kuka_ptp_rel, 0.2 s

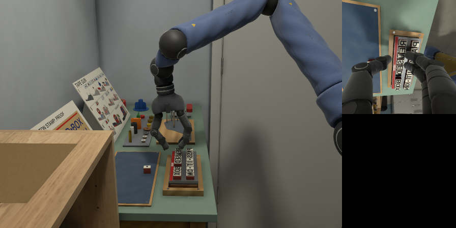R joints -3 135 -4 114 -68 43 -41, 514 -603 99, -13 5 -99, -93 35 14, 32, tips 0 -31 179, 15 24 178, -15 24 178. Torso joints 382. Base. Camera 876 383 523, -32 -90 -29, -94 34 -1

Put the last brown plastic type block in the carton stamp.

PTP_REL {A1 -5.19, A2 0.89, A3 3.77, A4 -3.53, A5 1.60, A6 -0.45, A7 0.49}
GRIP(26.8)
SET_thumb({thumb_x 0.0, thumb_y 1.6, thumb_z -0.4})
